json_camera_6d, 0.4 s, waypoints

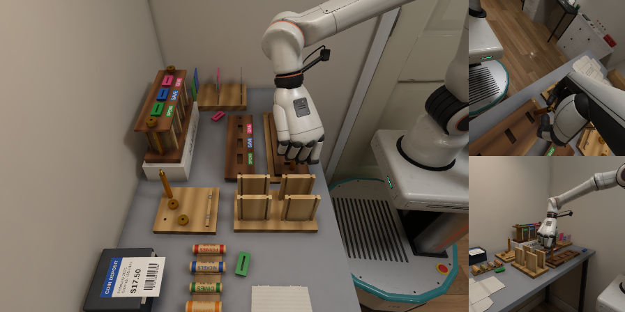R 165 -14 712, -4 53 84, 35 80 -49, 12, tips 24 43 155, 25 91 157, 9 61 105, -14 57 94, -30 55 85. Base. Camera 620, -3 -68 -73
{"arm": {"position": [0.165, -0.014, 0.712], "rotation": [0.936, -0.276, 0.219, 0.350, 0.799, -0.489], "gripper": 0.012, "thumb": [0.024, 0.043, 0.155], "index": [0.025, 0.091, 0.157], "middle": [0.009, 0.061, 0.105], "ring": [-0.014, 0.057, 0.094], "little": [-0.030, 0.055, 0.085]}, "base": [0.000, 0.000, 0.000]}

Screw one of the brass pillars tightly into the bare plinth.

{"arm": {"position": [0.164, -0.014, 0.712], "rotation": [0.937, -0.276, 0.216, 0.348, 0.800, -0.489], "gripper": 0.003, "thumb": [0.024, 0.048, 0.155], "index": [0.026, 0.083, 0.157], "middle": [0.009, 0.062, 0.106], "ring": [-0.014, 0.057, 0.094], "little": [-0.030, 0.055, 0.085]}, "base": [0.001, 0.000, 0.000]}
